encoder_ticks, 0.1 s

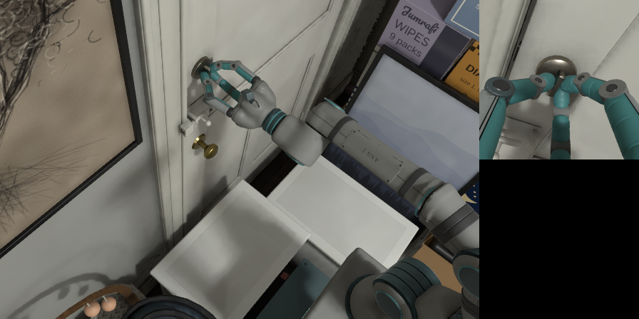R joints 15 -46 65 88 138 22 -48, 670 -49 1241, 100 -1 0, -1 -100 -4, 4, tips 0 -16 178, 9 7 176, -5 7 178. Camera 229 500 2054, 25 -44 -86, -76 -64 11
2218,1525,2786,3047,3619,2296,1503,4,0,-16,178,9,7,176,-5,7,178

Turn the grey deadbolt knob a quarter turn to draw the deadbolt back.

2219,1539,2766,3060,3628,2302,1585,4,0,3,167,-11,-6,161,15,-10,159
